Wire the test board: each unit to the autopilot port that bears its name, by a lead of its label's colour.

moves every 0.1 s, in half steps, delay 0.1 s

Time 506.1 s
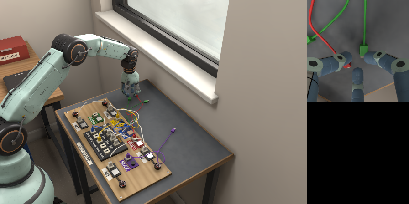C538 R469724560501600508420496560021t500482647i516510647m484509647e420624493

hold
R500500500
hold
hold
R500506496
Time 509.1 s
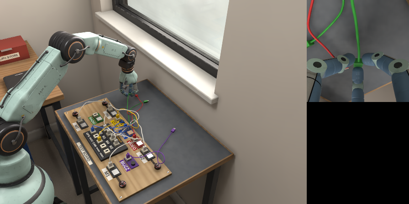C538 R468722559501600508421496561013t500487646i513508646m487508645e419621492

hold
R498496501i490491494
R495486498498498501500m506496496
R489470493498494501500
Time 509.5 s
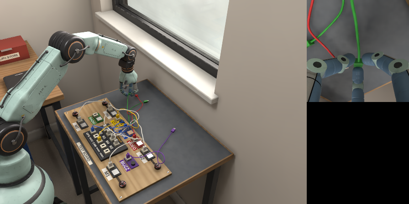C538 R468721559501600508421496561013t500487646i513508646m487508645e419621492

R474450482497482499500
R456434469494470500500
R442434453489462500500
R432448444485460499500t500510495i488490493m508495496
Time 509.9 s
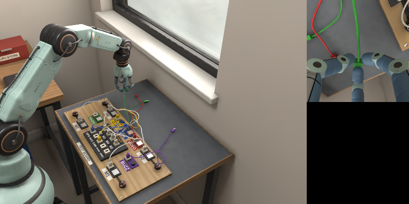C538 R460710553500600505412498547013t500487646i513508646m487508645e415613488

R424464441478460500500i488489492m509495495
R420478436475460497500
R420496434474460495500
R420510434476460494500
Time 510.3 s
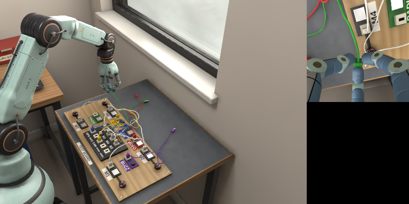C538 R444703539504599490402506518013t500487646i513508646m488508645e404600480

R429522441481464494500
R441528452485470495500
R459524466490482497500
R476516481m508494496
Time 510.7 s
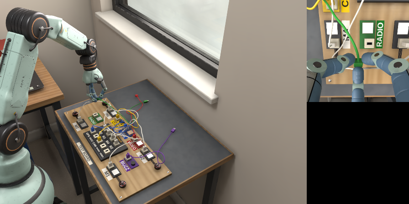C538 R430708527512597480401511492013t500487646i513508646m488508645e396594476

R490508491
R497502497500500500500
R500500500
hold
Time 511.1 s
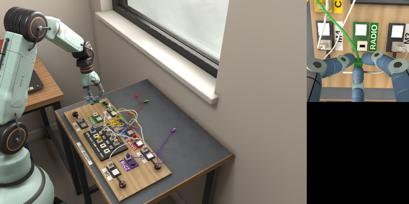C538 R428709525513597479401511491013t500487646i513508646m488507645e395593476

hold
R502504493i489489493m506495496
R504508483m505495496
R505514474t501509496i490490494m505495497
R506522470497500499500m505496497
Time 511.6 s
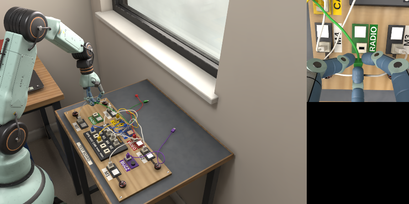C538 R428710523513597479401511491013t500487646i513507646m487507645e395593475

R505530474i488493494m508496496
R504536482497500499500
R503532490
R500524496
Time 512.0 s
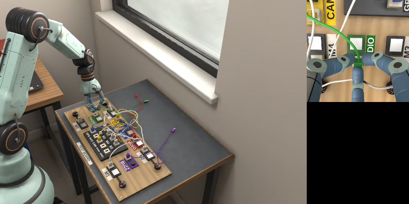C538 R430716518513597478401512491013t500487646i513508646m487507645e396594476

R499518498
R500514500
hold
hold
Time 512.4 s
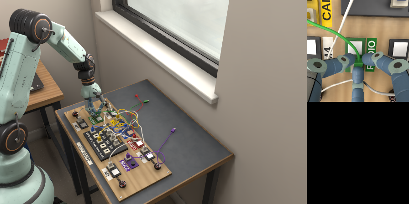C538 R430720517514596477401512490012t500487646i513508647m488507645e397596478

hold
R499502503t500508496
R496500506t500507497i490493495m505497497
R495502508t500506497i491494495m504497498
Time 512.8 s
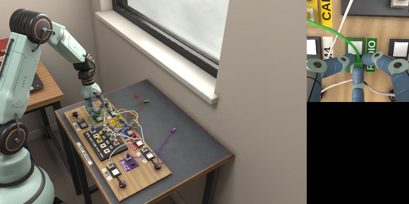C538 R430721517514596477401512490012t500487646i513508647m488507645e397596478

R495504510i492494496
R496502508501498504500m503498498
R498498505505496507500t500506498m503498499
R498498505505494509500
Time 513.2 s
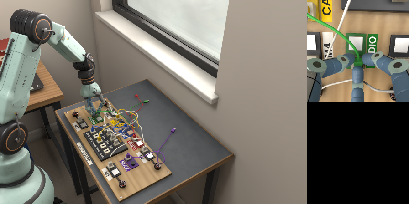C538 R429721519513597478401511490012t500486646i512508646m489506644e397596479

R496498506505494509500i493495497m502499499
R496498508505496509500
R498498507505496509500
R500498504504494509500t500504498i495495497m499501500
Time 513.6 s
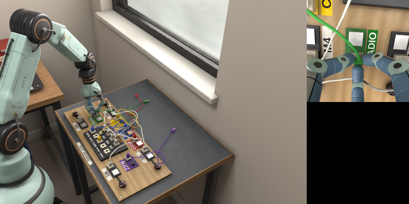C538 R428720520508598482401505486011t500486647i512509647m490506644e398595478

R499498503504494509500m499501501
R499498503i496494498
hold
hold
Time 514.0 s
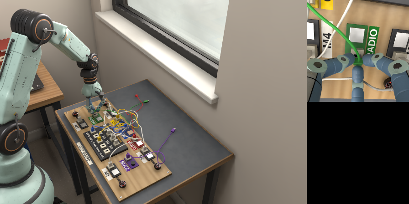C538 R428720521502599485401500483012t500486647i511510647m489506645e399595477

hold
R501498497
R504496494
R505494492496504491500t500505498i495494497
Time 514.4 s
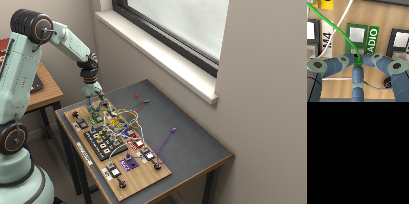C538 R428719521502599485401500483012t500486647i511510647m489507645e399595477

R505496492492506486500
R505498490494504489500m501499500
R508502486
R507506489
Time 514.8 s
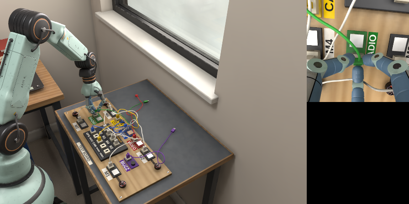C538 R429718519509598481401506486012t500486647i511510647m489506645e398595476

R503508497
R498508501
R498506501
hold
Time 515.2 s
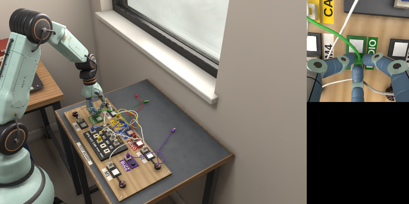C538 R430720518509598481401507486011t500486647i511510647m490506645e398595477

Rt500506498i493493496m502499499
Rt500507497i492493495m503499498
R500502500t500508497i491492495m504498498
Rt500509496i490491494m505497497
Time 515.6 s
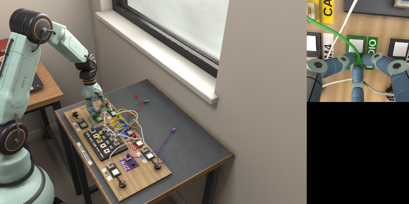C538 R430720518509598481401507486011t500486647i511509647m490506645e398595477

R499502503
R498502505t500508496i491492495m504498498
R496504506t500507497m502499499
R494506507i492493496
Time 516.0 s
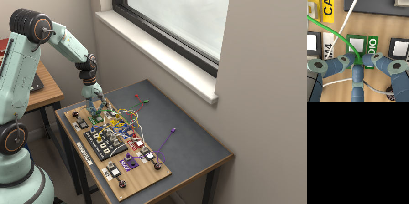C538 R430720518509598481401507486009t500487647i511509647m491505644e398595477

R496506506
R496506506i492493496
hold
Rm500500501
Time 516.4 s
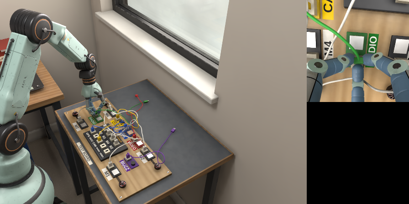C538 R429720519509598481401507486009t500487647i511509647m492505643e398596478

Rt500506497i493493496
hold
hold
R501502502
R503502503
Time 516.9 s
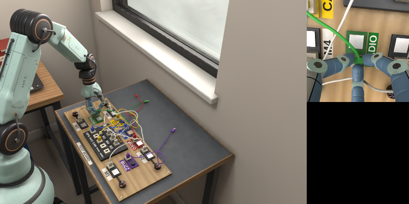C538 R429721519509598481401507486009t500486647i511509647m492505644e398596478

hold
R501502504
hold
R499502503
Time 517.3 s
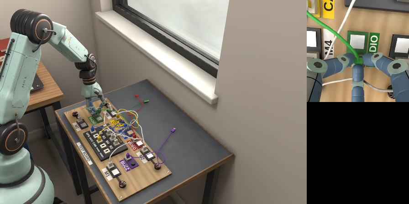C538 R429721519509598481401507486009t500486647i512509647m492505644e398596478

hold
hold
R499502503503500501500
R498500505503500503500
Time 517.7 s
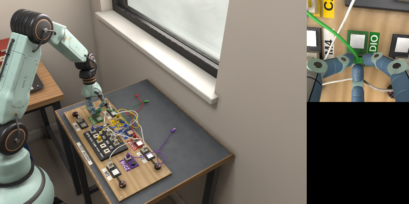C538 R429721520509598481401507486009t500486647i512509647m492505644e398596478

R498500505503498503500
R498500505503498503500
R498500505504498505500
R498500505504498505500
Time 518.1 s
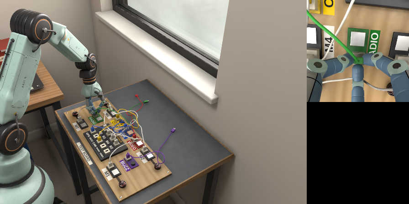C538 R428720520507598483401505485009t500486647i512509647m492505644e398595478

R498500505504500505500
R498500505503500503500
hold
hold
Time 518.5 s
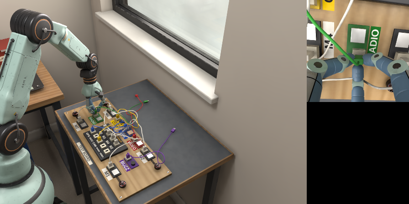C538 R428720521504599485401502484009t500487647i511509647m492505644e398595477

hold
R498502501503502497500t500507497i492492495m501499499
R496502501506506493500t500508497i491492495
R496502501505506492500
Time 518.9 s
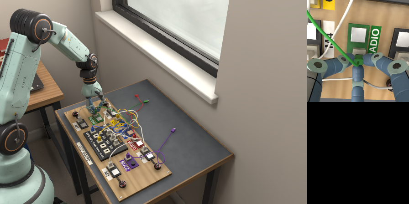C538 R428720521505599486401503485009t500487647i511509647m492505644e398595477

R498504501504504494500
R500504500503502497500
hold
R500502500
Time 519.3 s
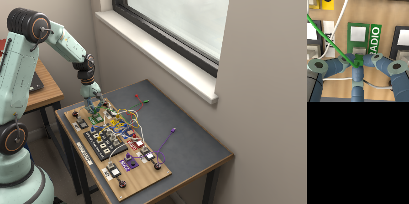C538 R427720522509599489401508488008t500487647i511510647m493504643e397594476

hold
Rt500509496i490490494m502499499
R500502500500496500500t500513493i485487490m508496495
R499504498499490498500t500515492i482486488m510495493
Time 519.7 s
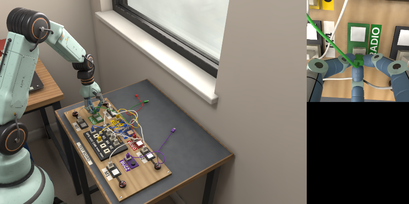C538 R427720522509599489401508488007t500487647i510510647m493504643e397594475

R501506497501486497500m509495494
R501508497501486502500
R504510500494490513500
R507510502486492520500
